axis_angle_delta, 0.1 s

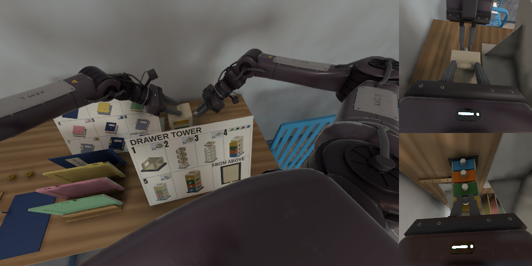R 507 -235 159, 17 65 -74, -96 26 1, 14. L 529 -152 209, -20 -74 -64, -97 26 0, 43. Base. Camera 118 -36 648, 49 -26 -83, -47 -88 0

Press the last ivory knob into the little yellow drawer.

right position: 0.0 0.1 0.0; gripper: 0.0
left position: 0.0 0.0 -0.5; rotation: 0.99 -0.03 0.14 0.5; gripper: 3.3
base: 0.0 0.0 0.0
